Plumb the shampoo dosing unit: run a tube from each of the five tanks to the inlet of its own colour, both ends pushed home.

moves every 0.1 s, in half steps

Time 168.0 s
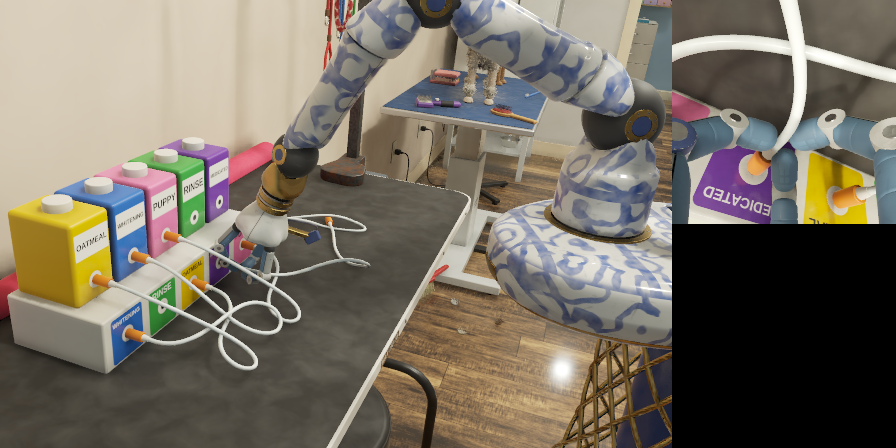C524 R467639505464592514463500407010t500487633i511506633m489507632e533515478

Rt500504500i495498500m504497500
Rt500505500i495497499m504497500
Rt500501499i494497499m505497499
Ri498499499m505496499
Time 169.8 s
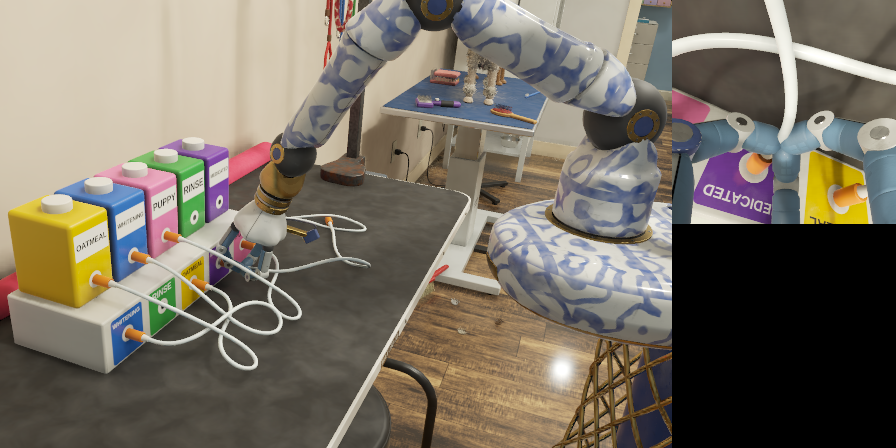C524 R466639505465593514463500407000t500490631i507502631m498503631e533516477

R479498510t500519484i475488474m523485473
R477498509t500521482i473487471m525484470
hold
hold
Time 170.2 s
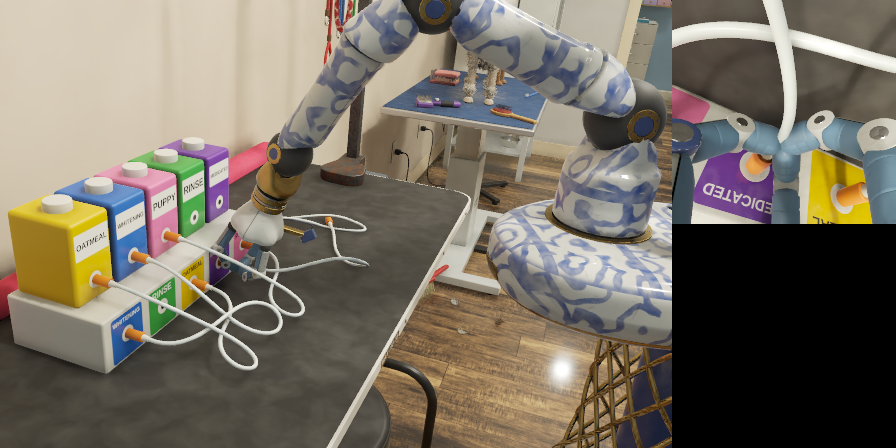C524 R465639505465593514463500407000t500490631i507501631m498503631e532517476

hold
hold
hold
R493498504t500519484i476488474m522485473
R502500499t500509492i487495488m510492488
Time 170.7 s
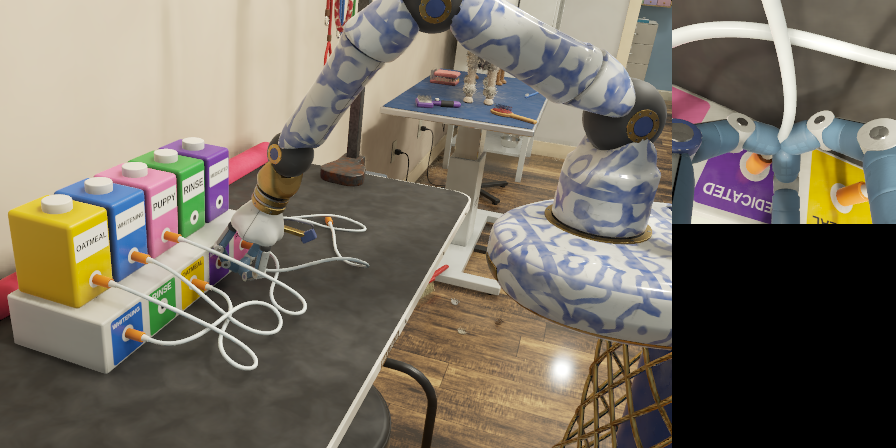C524 R465639505465592514462500407000t500490631i507501631m498503631e533517476

R504500499t500496499i502504499m494502499
Rt500492501i509507502m487506502
R506500498t500492502i510508502m486506503
R507500496t500494502i510506502m488505503
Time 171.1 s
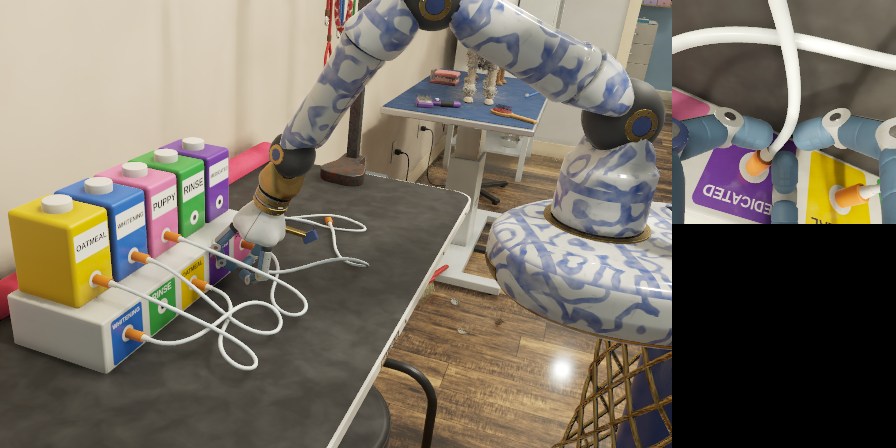C524 R466639505465592514463500407019t500482633i515509632m486509632e533516477

R507498496t500498501i503502501m496501501
R507496496
R506480498500502500500t500501500i498499500m502499500e509488482
R503458500499504498500i499499500
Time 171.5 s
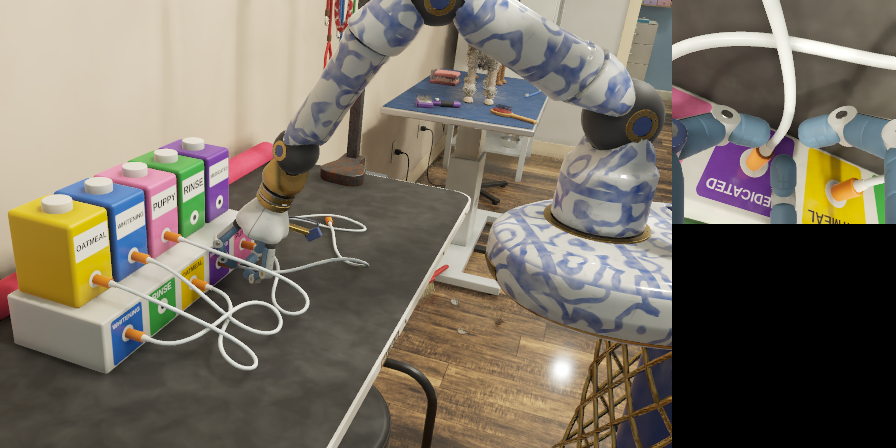C524 R467636504465593514462500408021t500481633i516510633m484509633e534514476

R502430499500508497500
R503410500499512496500
R506396498499512496500
R514398501500512497500t500498500i502501500m498501500e543454455
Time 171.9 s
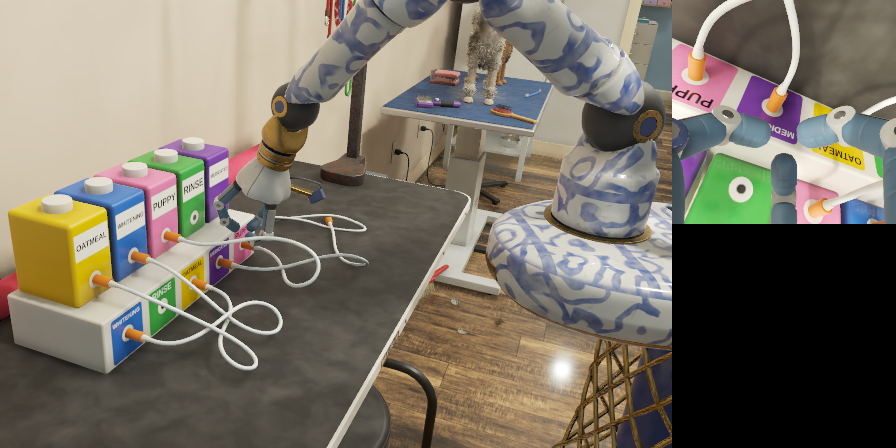C524 R468617504467593516455499411021t500482633i516509633m484509633e541506467

R538430523499516496500t500495500i505503500m496503500e537460479
R561468551498520494500e526468506
R566492578496528493500i502501500e511482522
R559498592495536494500e496496527
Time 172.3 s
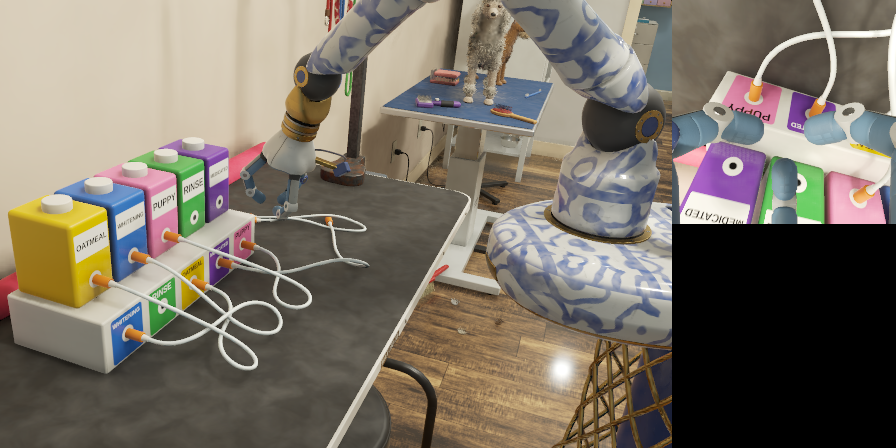C524 R480610516474595519440499420030t500477633i520511633m481512633e547499466

R554500598494540492500
R553500599494540492500
R553500599494542492500
R551500598492542494500
